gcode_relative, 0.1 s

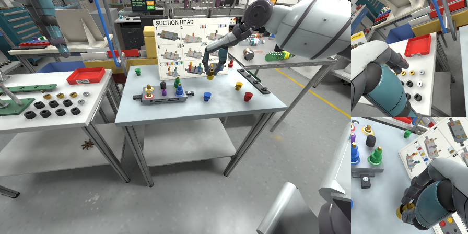R 604 -569 93, 0 0 -100, 95 32 0, 10, tips 21 42 153, 34 71 155, 9 73 154. L 767 -45 265, 0 0 -100, -100 0 0, 119, tips 22 14 152, 30 -130 154, 6 -130 154. Base. Camera 239 -51 378, 55 -44 -71, -62 -78 0

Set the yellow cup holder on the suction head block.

T1 G91 G1 X4.0 Y9.6 Z16.2 A0.2 B-0.4 C1.8 S0.0
T1 M100 (thumb) 0.9 1.8 -1.3
T1 M100 (middle) 0.2 -1.0 0.2
